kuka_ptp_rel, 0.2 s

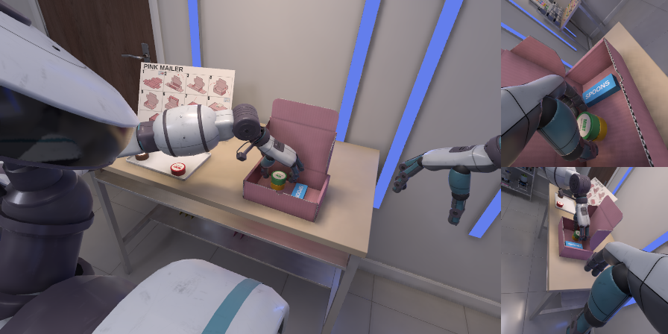R joints 81 71 -28 99 103 -83 -35, 676 -442 1007, -1 1 -100, 53 85 0, 110, tips 21 -8 153, 30 123 154, 6 123 155. L joints 102 29 -71 95 64 -59 -17, 819 -50 851, 31 9 -95, -28 96 0, 66, tips 22 -14 154, 30 -101 155, 5 -101 154. Torso joints 351. Base. Camera 43 -249 1445, 76 30 -58, 39 -92 4

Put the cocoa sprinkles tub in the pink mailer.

R: GRIP(109.7)
L: PTP_REL {A1 1.10, A2 0.06, A3 0.24, A4 0.36, A5 0.83, A6 -0.88, A7 0.29}
